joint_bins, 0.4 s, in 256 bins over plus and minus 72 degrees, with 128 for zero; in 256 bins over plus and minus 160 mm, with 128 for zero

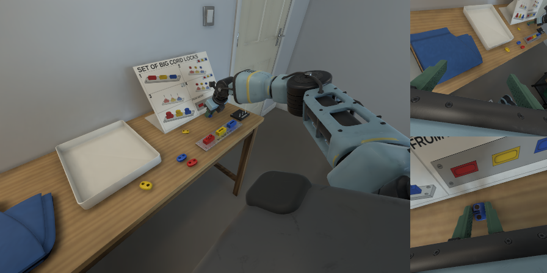R joints 128 59 -114 58 -78 45 1, 673 -575 796, 50 -3 -87, -6 -100 0, 24. L joints 81 62 2 118 -77 96 12, 455 322 1090, 48 -59 -65, -65 -74 19, 110. Torso joints 315. Base. Head -46 40. Camera 201 -61 1225, 53 -55 -64, -72 -70 0

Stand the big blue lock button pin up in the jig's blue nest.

132 129 128 130 126 132 129 0 128 128 128 128 128 128 128 255 128 128 128 128 128 128
